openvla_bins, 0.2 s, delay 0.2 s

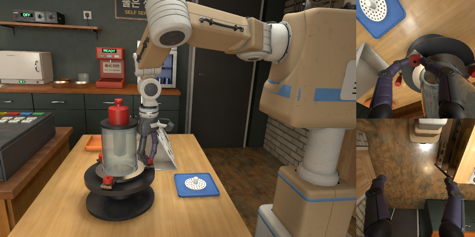R 587 -278 1093, -4 96 27, -99 0 -14, 126, tips 0 -74 146, 0 74 147. L -98 132 776, -4 96 28, -38 24 -89, 20, tips 0 17 146, 0 -20 146. Base. Camera 480, 4 -96 -27

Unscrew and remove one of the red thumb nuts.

128 128 128 128 128 128 255 128 128 128 128 128 128 128 127 128 129 86 116 11 128 128 128 128 128 128 128 128 128
